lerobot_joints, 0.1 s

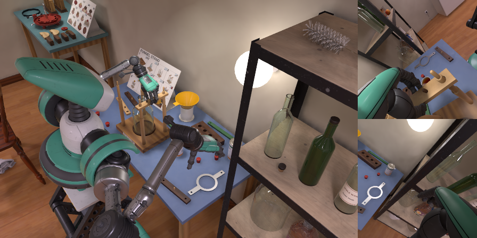R joints 74 123 -38 137 -71 71 -156, 297 -360 1222, 0 0 -100, 100 -1 0, 96, tips 15 -12 123, 21 106 124, 4 106 125, -13 107 122, -28 104 102. L joints 41 51 -23 100 93 -90 -57, 463 232 1041, 9 -2 -100, -7 100 -2, 27, tips 16 -26 124, 25 -68 125, 6 -68 124, -10 -43 56, -22 -42 51. Torso joints 327. Base. Camera -221 -877 2045, 47 59 -66, 79 -62 1
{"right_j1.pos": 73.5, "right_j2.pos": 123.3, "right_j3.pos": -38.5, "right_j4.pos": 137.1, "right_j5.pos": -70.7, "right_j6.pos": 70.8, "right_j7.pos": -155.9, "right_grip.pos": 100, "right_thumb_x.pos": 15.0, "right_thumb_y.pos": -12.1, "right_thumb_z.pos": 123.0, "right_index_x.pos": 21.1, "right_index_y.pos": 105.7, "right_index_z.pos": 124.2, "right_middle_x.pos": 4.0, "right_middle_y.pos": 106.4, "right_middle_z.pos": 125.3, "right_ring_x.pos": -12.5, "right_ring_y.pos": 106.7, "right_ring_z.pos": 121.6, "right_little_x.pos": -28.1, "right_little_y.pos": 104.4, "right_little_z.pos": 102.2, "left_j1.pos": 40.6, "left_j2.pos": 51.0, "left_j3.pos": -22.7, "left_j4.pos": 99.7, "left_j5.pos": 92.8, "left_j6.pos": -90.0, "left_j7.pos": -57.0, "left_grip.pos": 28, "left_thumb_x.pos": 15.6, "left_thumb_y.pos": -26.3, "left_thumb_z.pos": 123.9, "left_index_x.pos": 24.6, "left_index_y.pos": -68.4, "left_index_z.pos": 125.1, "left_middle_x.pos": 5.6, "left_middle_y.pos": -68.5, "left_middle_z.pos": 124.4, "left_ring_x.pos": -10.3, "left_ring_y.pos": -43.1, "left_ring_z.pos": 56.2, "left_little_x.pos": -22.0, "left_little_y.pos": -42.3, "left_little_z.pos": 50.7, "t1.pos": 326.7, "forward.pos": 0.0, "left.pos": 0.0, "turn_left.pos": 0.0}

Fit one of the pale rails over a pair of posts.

{"right_j1.pos": 73.5, "right_j2.pos": 123.3, "right_j3.pos": -38.5, "right_j4.pos": 137.1, "right_j5.pos": -70.7, "right_j6.pos": 70.8, "right_j7.pos": -155.9, "right_grip.pos": 100, "right_thumb_x.pos": 14.9, "right_thumb_y.pos": -12.0, "right_thumb_z.pos": 123.1, "right_index_x.pos": 21.1, "right_index_y.pos": 105.6, "right_index_z.pos": 124.3, "right_middle_x.pos": 3.9, "right_middle_y.pos": 106.3, "right_middle_z.pos": 125.3, "right_ring_x.pos": -12.6, "right_ring_y.pos": 106.7, "right_ring_z.pos": 121.6, "right_little_x.pos": -28.2, "right_little_y.pos": 104.3, "right_little_z.pos": 102.2, "left_j1.pos": 37.3, "left_j2.pos": 50.9, "left_j3.pos": -23.1, "left_j4.pos": 99.3, "left_j5.pos": 91.4, "left_j6.pos": -87.2, "left_j7.pos": -59.5, "left_grip.pos": 13, "left_thumb_x.pos": 17.4, "left_thumb_y.pos": -41.6, "left_thumb_z.pos": 119.8, "left_index_x.pos": 23.6, "left_index_y.pos": -60.6, "left_index_z.pos": 123.1, "left_middle_x.pos": 5.6, "left_middle_y.pos": -62.5, "left_middle_z.pos": 122.4, "left_ring_x.pos": -10.6, "left_ring_y.pos": -42.5, "left_ring_z.pos": 56.0, "left_little_x.pos": -21.6, "left_little_y.pos": -42.3, "left_little_z.pos": 50.6, "t1.pos": 326.8, "forward.pos": -0.1, "left.pos": 0.1, "turn_left.pos": 0.0}
